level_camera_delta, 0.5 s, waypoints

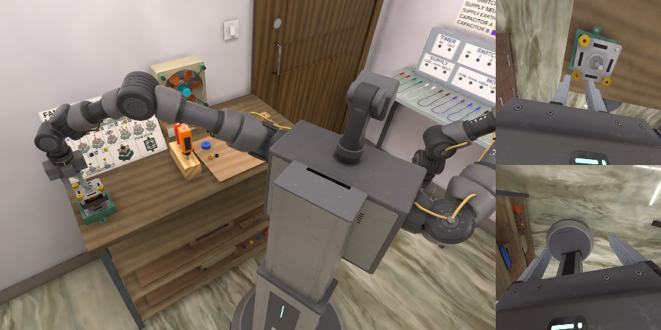R 579 847 728, 0 100 0, 81 0 -58, 110. L -555 773 725, 0 100 0, 81 0 59, 30. Base. Camera 1762, 2 67 74, 100 -2 0

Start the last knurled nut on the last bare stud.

R501501499500500500500 L531444589500462500511 B500500500
